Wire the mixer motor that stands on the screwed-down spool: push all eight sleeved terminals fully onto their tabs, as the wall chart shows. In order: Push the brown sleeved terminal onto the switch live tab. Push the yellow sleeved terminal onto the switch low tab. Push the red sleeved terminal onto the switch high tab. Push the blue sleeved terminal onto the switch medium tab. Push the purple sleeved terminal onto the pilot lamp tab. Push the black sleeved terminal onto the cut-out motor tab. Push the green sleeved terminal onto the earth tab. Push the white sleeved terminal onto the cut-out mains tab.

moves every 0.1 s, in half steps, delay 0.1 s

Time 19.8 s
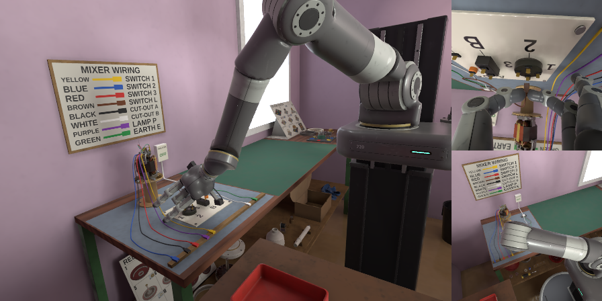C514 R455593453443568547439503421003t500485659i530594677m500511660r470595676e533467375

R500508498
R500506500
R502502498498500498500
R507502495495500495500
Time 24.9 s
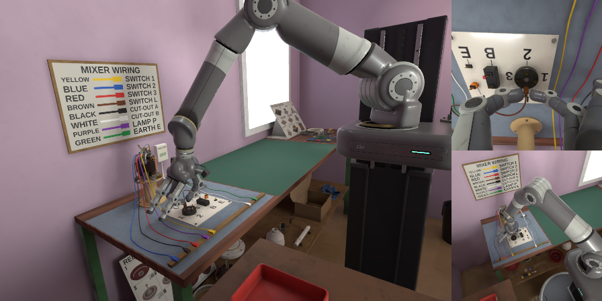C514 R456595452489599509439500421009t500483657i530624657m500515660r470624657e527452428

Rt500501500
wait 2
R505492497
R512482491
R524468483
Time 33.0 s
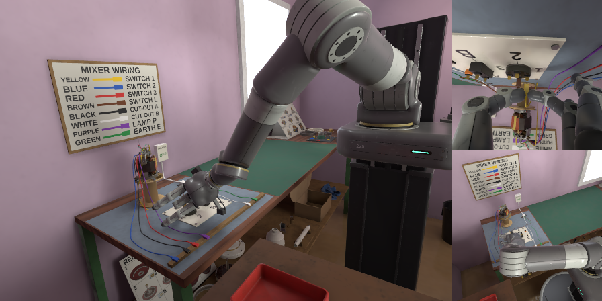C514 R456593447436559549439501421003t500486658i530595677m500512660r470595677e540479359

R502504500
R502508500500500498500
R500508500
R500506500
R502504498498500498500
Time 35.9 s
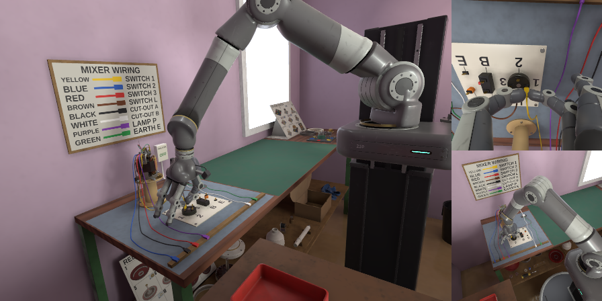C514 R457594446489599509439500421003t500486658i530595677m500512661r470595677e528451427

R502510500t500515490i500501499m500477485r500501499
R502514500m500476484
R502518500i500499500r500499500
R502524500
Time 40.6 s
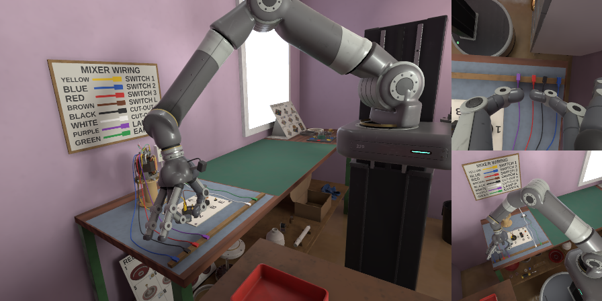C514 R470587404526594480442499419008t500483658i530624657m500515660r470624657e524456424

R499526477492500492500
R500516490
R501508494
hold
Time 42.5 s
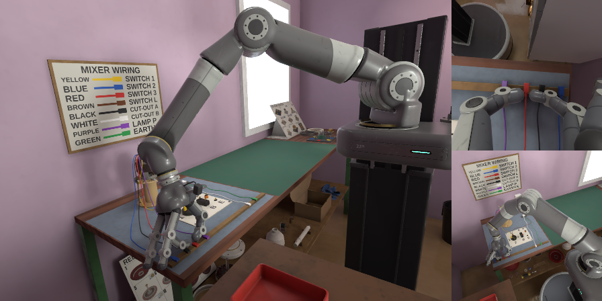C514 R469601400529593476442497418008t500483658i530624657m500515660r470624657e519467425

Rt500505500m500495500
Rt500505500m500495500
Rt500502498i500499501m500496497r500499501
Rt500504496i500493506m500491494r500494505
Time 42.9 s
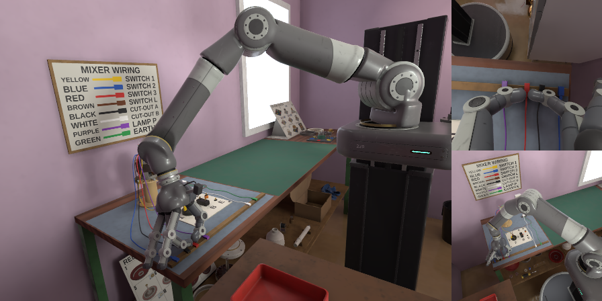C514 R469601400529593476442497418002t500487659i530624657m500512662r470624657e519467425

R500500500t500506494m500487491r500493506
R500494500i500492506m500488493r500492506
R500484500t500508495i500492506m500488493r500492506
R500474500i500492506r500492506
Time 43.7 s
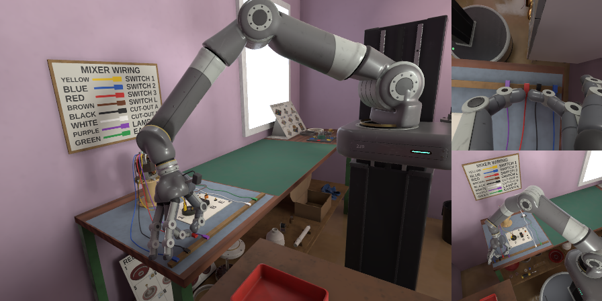C514 R469593400529593476442497418003t500486658i530607670m500512660r470607669e521462425

Ri500492505r500492505
R500500500i500493503r500492504
hold
hold
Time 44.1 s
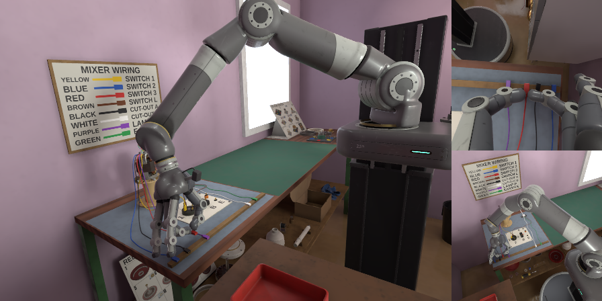C514 R469592400529593476442497418003t500486658i530597675m500512660r470597675e521461425

Ri500497501r500497501
hold
hold
hold
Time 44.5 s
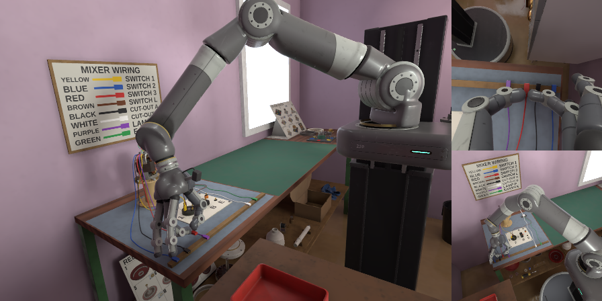C514 R469592400529593476442497418003t500486658i530595676m500512660r470595676e521461425

hold
hold
R501480504509500512500
R504462511517502524500
R506452526520502531500
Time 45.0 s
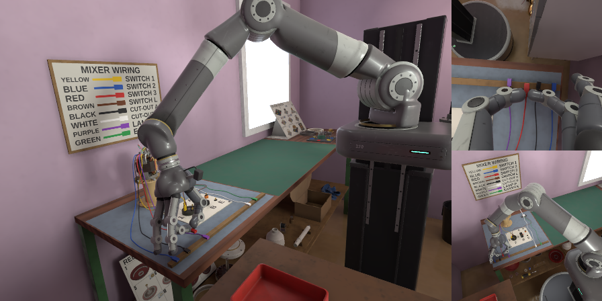C514 R469588402521596482442497419003t500486658i530594676m500512660r470594676e526453422

R504456544520500531500
R499466557520500529500
R500474564522502530500
R501482568522502530500
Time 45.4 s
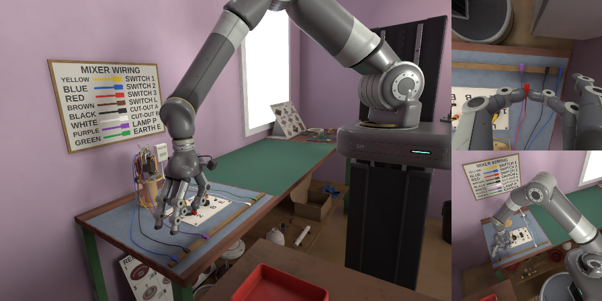C514 R469580414497600497442496419003t500486658i530594676m500512660r470594676e538439419

R500490570520500529500
R498500571522500530500
R497504569522502530500
R495508567522502530500
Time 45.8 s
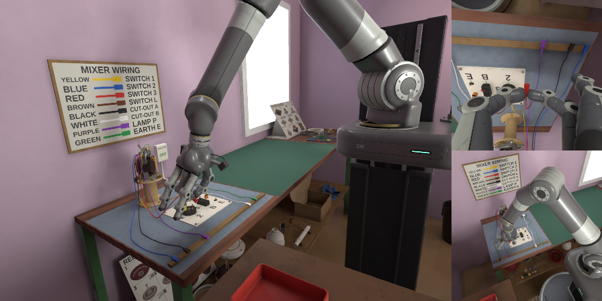C514 R468580430475596512442495418003t500486658i530594676m500512660r470594676e544434414

R493514568522500530500
R491522568522500530500
R490528563522502530500
R488532555522502530500e466572406
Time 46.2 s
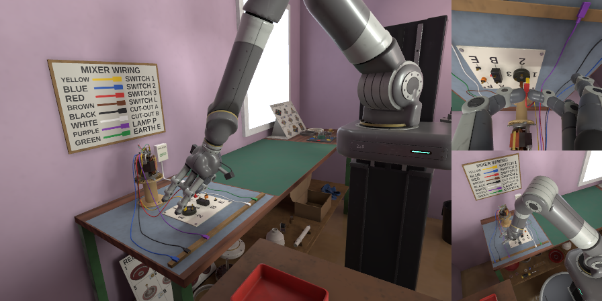C514 R466584445455585526443495418003t500486658i530594676m500512660r470594676e540440399

R485536546522502532500
R488536536523502532500
R489532522524500530500
R493526511524500530500
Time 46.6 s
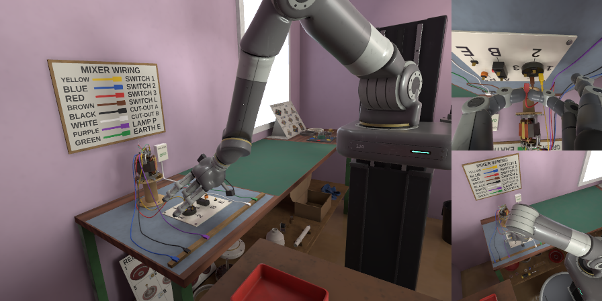C514 R463591453438568538443494418003t500486658i530594676m500512660r470594676e533461380

R496518507522502530500
R499510504514500520500
R500504502506500508500
hold
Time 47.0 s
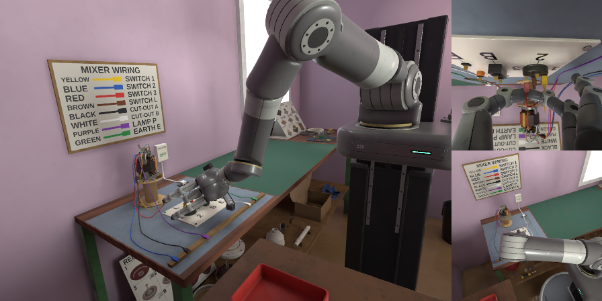C514 R462592454429555545443494418003t500486658i530594676m500512660r470594676e534476368

hold
R500502498
hold
hold
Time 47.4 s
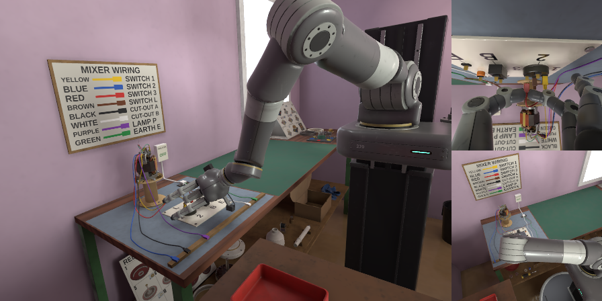C514 R462593454429554545443495418003t500486658i530594676m500512660r470594676e534477367

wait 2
R500504500
R500510498
R500510498
R500506500
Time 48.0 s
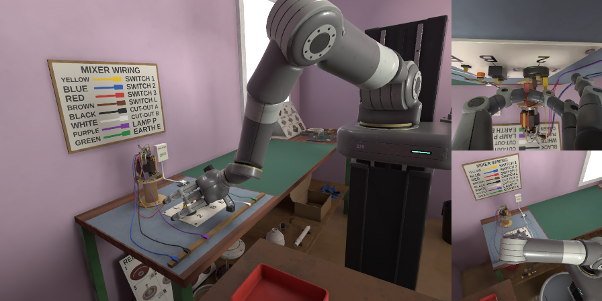C514 R462594454429554545443495418003t500486658i530594676m500512660r470594676e533478367

R502504498498500498500
R503504497495500495500
R503502497489498485500
R502500498483498474500
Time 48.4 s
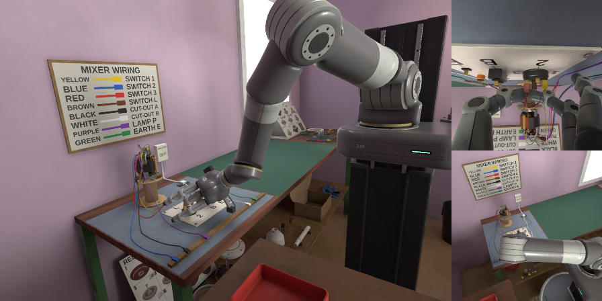C514 R462594454430556545443494418003t500486658i530594676m500512660r470594676e533476368

R500500500480498469500
R500500500478498468500
R500498500478498470500
R500498502478498470500
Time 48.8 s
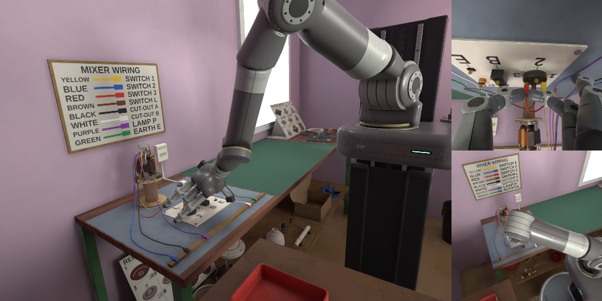C514 R463595453446577533443495418003t500486658i530594676m500512660r470594676e531455393

R498498502480498473500
R498498502483500476500
R498498502485500478500
R498498502482498480500
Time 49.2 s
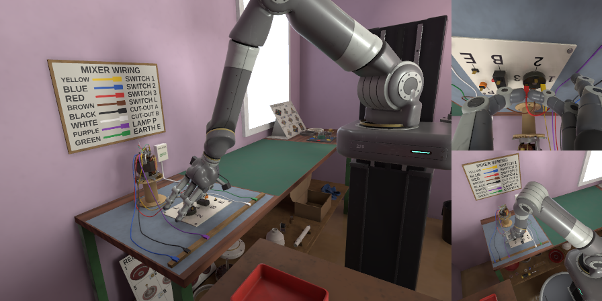C514 R463595453462590522443496418003t500486658i530594676m500512660r470594676e532446418

R497498503483498478500
R497498503481498475500
R498498502480498473500
R498498502482500480500
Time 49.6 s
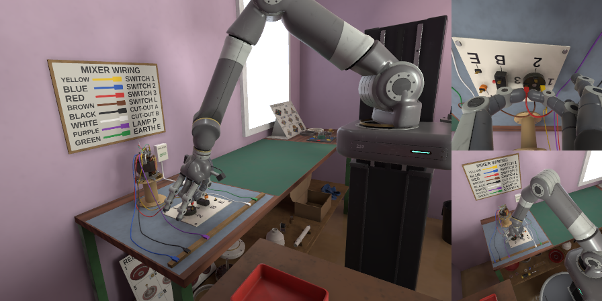C514 R463594453478597510444496418003t500486658i530594676m500512660r470594676e534446442

R498500500490500490500
R500502498
hold
hold
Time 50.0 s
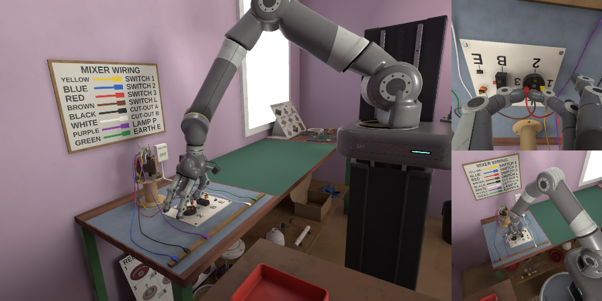C514 R463594453485599504444495418003t500486658i530594676m500512660r470594676e534448447

hold
hold
hold
R500504500t500512493i500502499m500482489r500502499
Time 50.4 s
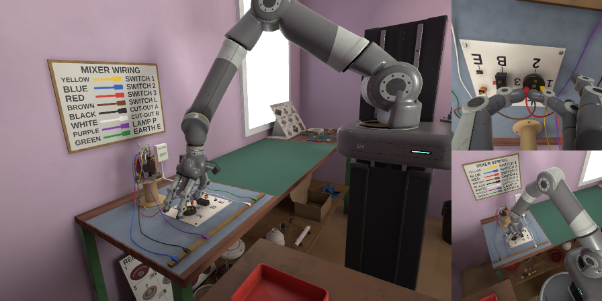C514 R463594453485599504444495418003t500486658i530594676m500512660r470594676e534448447

R498506500t500515490m500476484
R498508498i500501500r500501500
R500514498
R500518498i500499501r500499501
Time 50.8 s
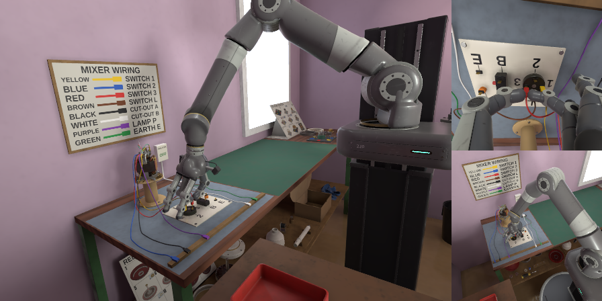C514 R463594453485599504443495418003t500486658i530596675m500512660r470596675e533448447

R500524498
R500526498
R500528498
R500526500
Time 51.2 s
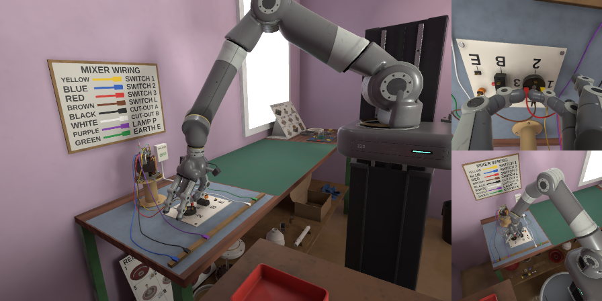C514 R463596453484599504444494418003t500486658i530595676m500512660r470595676e533449447

hold
R500516498
R500508498
R500502498
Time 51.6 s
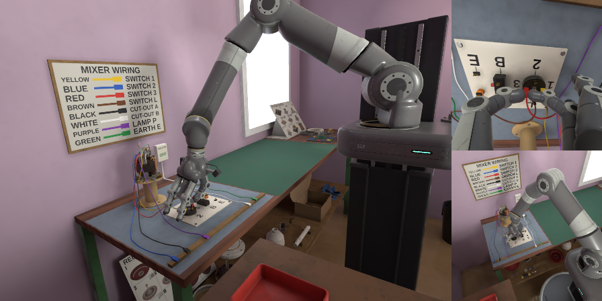C514 R463596453484599504444494417003t500486658i530595676m500512660r470595676e533449447

R500496498
hold
R500496500
Rt500516490m500475483r500499500
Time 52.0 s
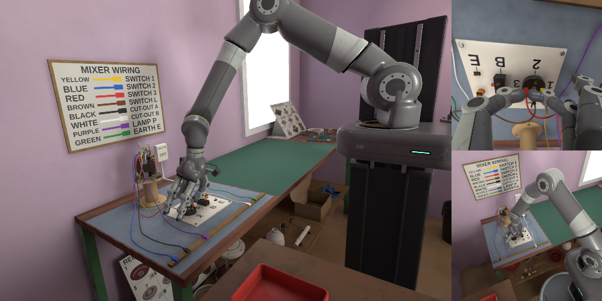C514 R463596453485599504444495418002t500486658i530595676m500511661r470595676e533449447

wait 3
Rt500517489
hold
hold
Rt500515490i500502499m500477484r500503499
Rt500508494i500514492m500487491r500514493
Rt500500498i500524486m500499497r500521488
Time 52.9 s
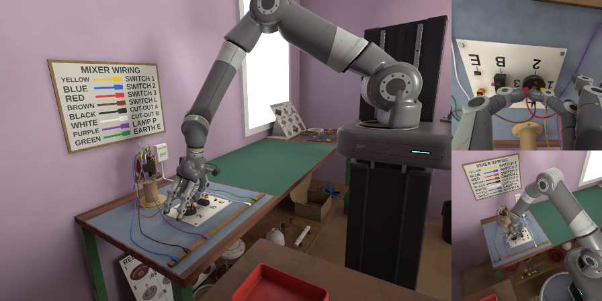C514 R463596453486599504444495418002t500486659i530596676m500511661r470595676e533449447

Rt500497499i500522486m500503499r500526483
Ri500516489m500504499r500518487
Rt500497499r500511491
Rt500499500i500509492m500503500
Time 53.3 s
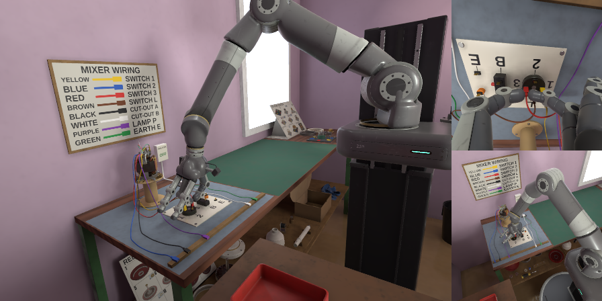C514 R463595453485599504444495418006t500484658i530618663m500514660r470621660e533449447

Ri500505496
Ri500505496m500502500
hold
Ri500501499
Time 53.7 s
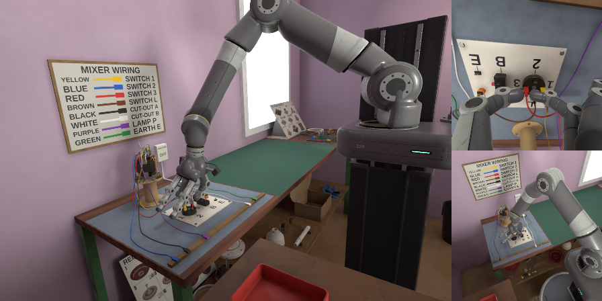C514 R463595453485599504444495418009t500483658i530624658m500516660r470624657e533449447

Ri500501499
Ri500502498
R503496497
R508488494m500500501
R517476488m500499500
R530464478
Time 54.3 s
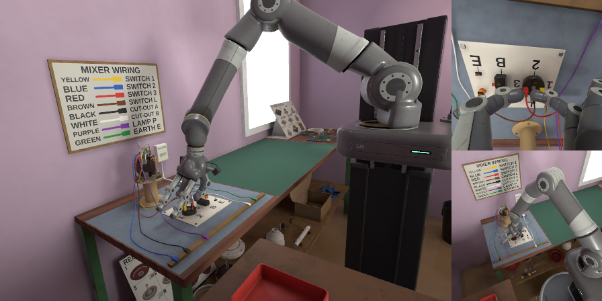C514 R463594453485599504444495418010t500483658i530623659m500516660r470624657e534447446

R532458460497500495500
R525460436491500488500m500499500
R510468418488500481500
R497480407488500479500
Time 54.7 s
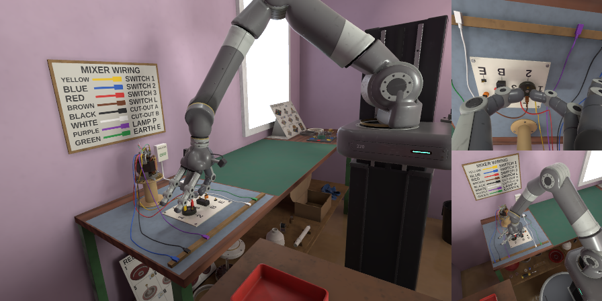C514 R470586443489599501443494418009t500483658i530623659m500515660r470624657e539440443

R485492396488500479500
R479500395486500478500
R478504399486500480500
R476508400488500481500
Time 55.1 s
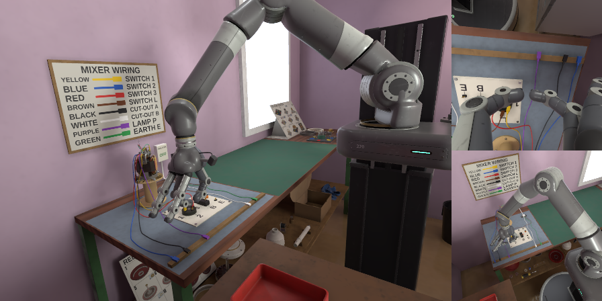C514 R467583418506599491443496418008t500483658i530623659m500515660r470624657e532447437

R474512400488500481500
R473516404486500480500
R476520419486500480500
R480522434488500483500
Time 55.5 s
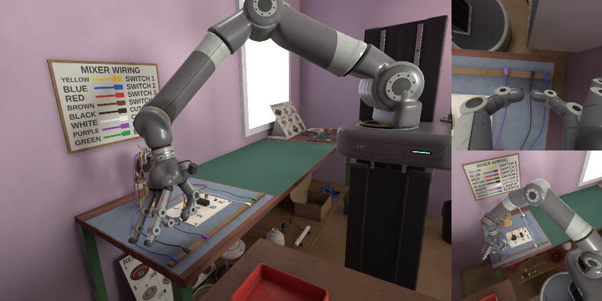C514 R462586397522596482442497418008t500483658i530623659m500515660r470624657e521462430

R485522449491500488500
R489522467
R494518482498502500500
hold
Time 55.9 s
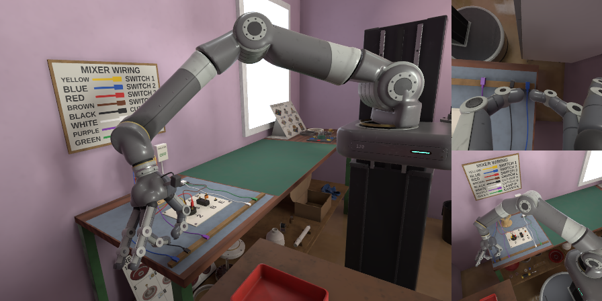C514 R459591387529593477442498419008t500483658i530623659m500515660r470624657e517472426

hold
hold
hold
hold
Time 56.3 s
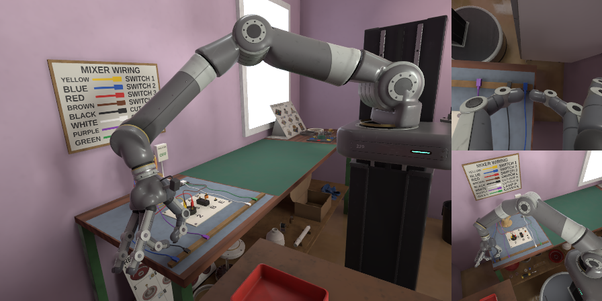C514 R459591386529593476441497419008t500483658i530623659m500515660r470624657e517472426

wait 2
R500524502
R500544502500498500500
R500544500
R500530500
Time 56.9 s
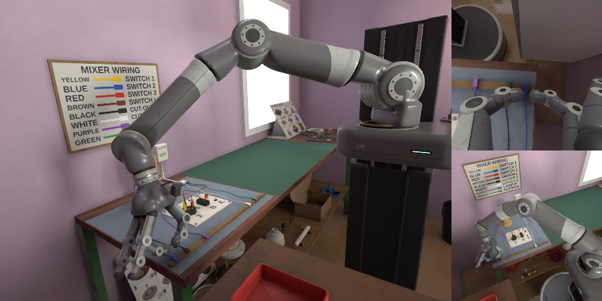C514 R458597386529593477442498418008t500483658i530623659m500515660r470624657e515477426

R502516500
R500508500
R500504500
R500502500
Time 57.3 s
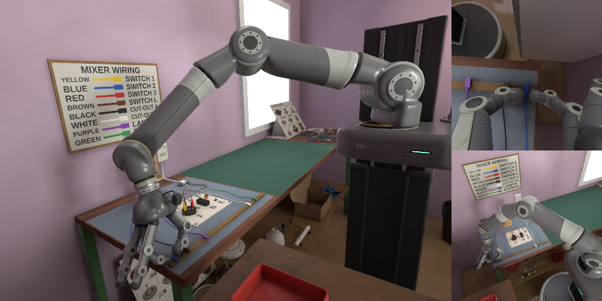C514 R458601386529593477442498418008t500483658i530623659m500515660r470624657e515478426

Rt500504500i500502498m500496500
Rt500505500m500495500
Rm500495500
Rt500504500m500495500
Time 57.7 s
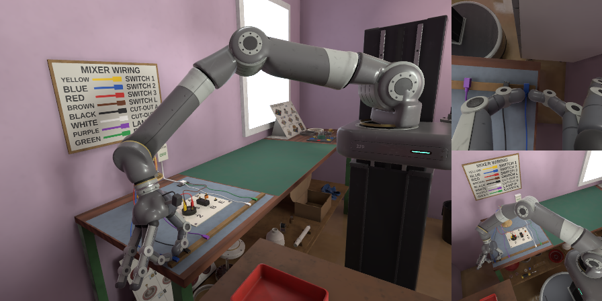C514 R458601387529593477442497418003t500486658i530622659m500512661r470624657e514478426

Rt500502498i500502498m500496497r500499501
Rt500504496i500498502m500491494r500494505
Rt500506495i500494505m500488492r500493506
R500494500i500491507r500492506
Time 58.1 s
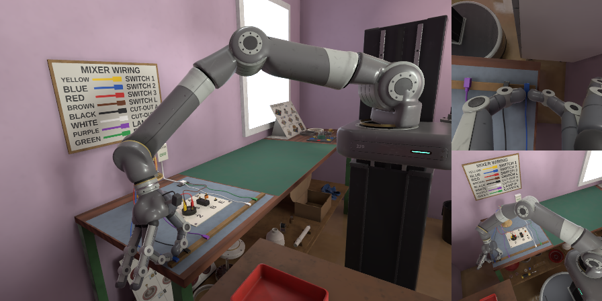C514 R458601387529593477442497418003t500486659i530621660m500512661r470623658e515478426

R500484500t500508495i500491507m500488493r500492506
R500472500i500494504r500492506
R500466500i500497502r500492505
R500466500r500492505
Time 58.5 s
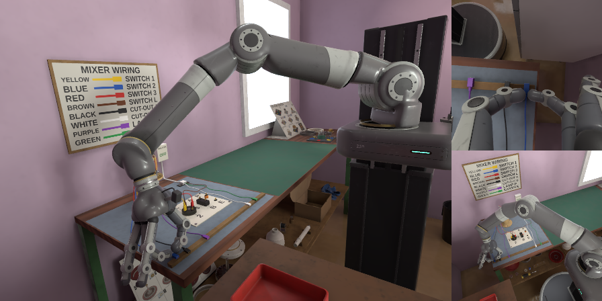C514 R458597387529593477442497418003t500486658i530610669m500512660r470612667e516474426

R502474500i500496502r500492505
R500486500r500492505
R500496500i500496502r500492505
Ri500495503r500492504
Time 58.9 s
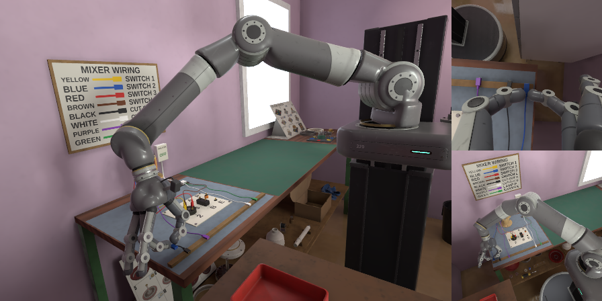C514 R458592387529593477442497418003t500486658i530605671m500512660r470603672e517472426

Ri500494503
hold
Rr500497501
Ri500497501
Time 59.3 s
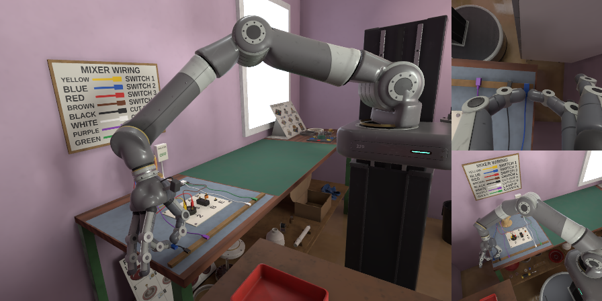C514 R458592387529593477442497418003t500486658i530599675m500512660r470596676e517472426

Ri500497501
Ri500496501
hold
R500496500502500500500
R503478505510500510500
R507460514515502522500
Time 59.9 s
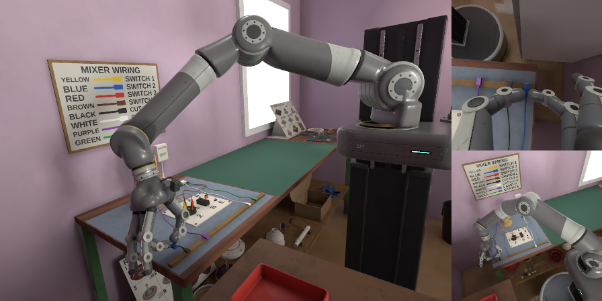C514 R458591387526594480442498418003t500486658i530594676m500512660r470594676e518468425

R511450531520502527500
R513452552522500528500
R514462563520500527500
R516472571520502527500
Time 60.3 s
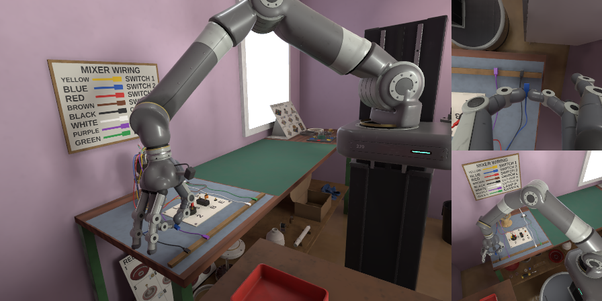C514 R461581398505600494442498419003t500486658i530594676m500512660r470594676e530448423

R516482575523502526500
R513490577523500526500
R513498577523500526500
R513502579522502528500
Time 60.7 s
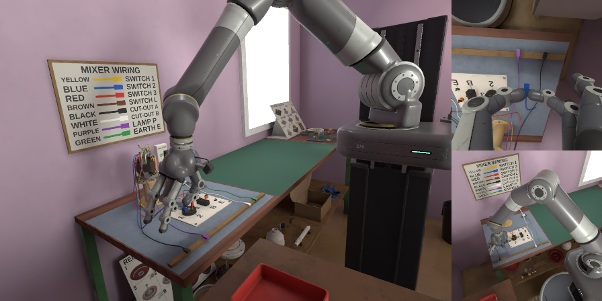C514 R463578413487599508441499419003t500486658i530594676m500512660r470594676e538439421

R511508578522502528500
R509514576523500526500
R506518563519500523500
R503518552516500518500
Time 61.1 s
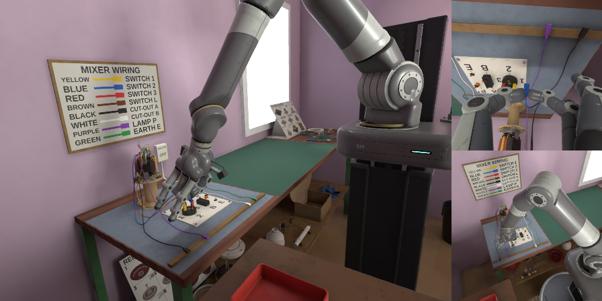C514 R465581432466591524440499420003t500486658i530594676m500512660r470594676e543436404

R500518547517502516500
R498524543516502518500
R495526538518500520500
R494526536520500521500
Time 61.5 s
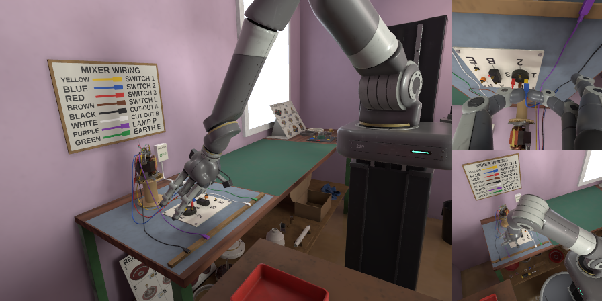C514 R465585441457584532440500420003t500486658i530594676m500512660r470594676e542444387

R491526529519500523500e506626374
R489528522519500525500e513634388
R490526516523502526500e527646391
R494522507525502526500e541654401
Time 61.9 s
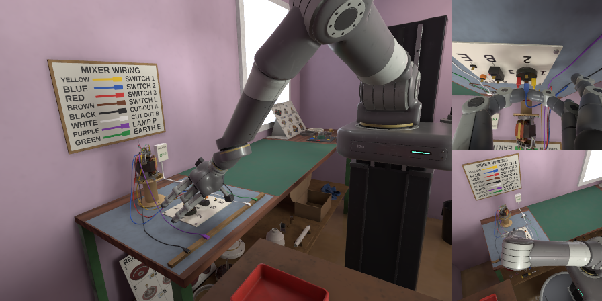C514 R463591447443569545439500421003t500486658i530594676m500512660r470594676e544477356

R496512501518500520500e541620427
R498506502510498510500e525564463
hold
hold
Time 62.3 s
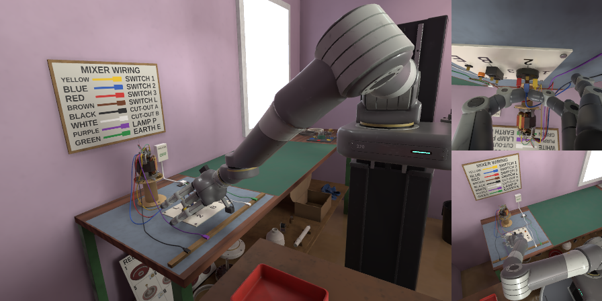C514 R463593448437559550439501421003t500486658i530594676m500512660r470594676e549492347

hold
hold
hold
hold
hold
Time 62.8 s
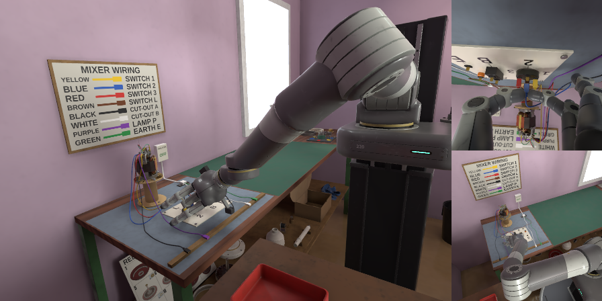C514 R463593448437559550439501421003t500486658i530594676m500512660r470594676e549492347

R498502500
R498506500500500502500
R500508500
R500508500500500500500
R502504498498500498500
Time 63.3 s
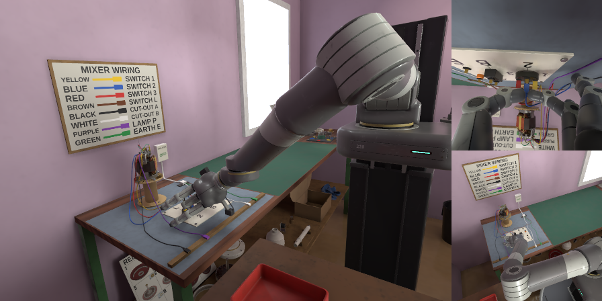C514 R462594448436559550439501421003t500486658i530594676m500512660r470594676e549494347

R505502497497500495500
R505502497489500485500
R504502499481500477500
R500500502477502474500
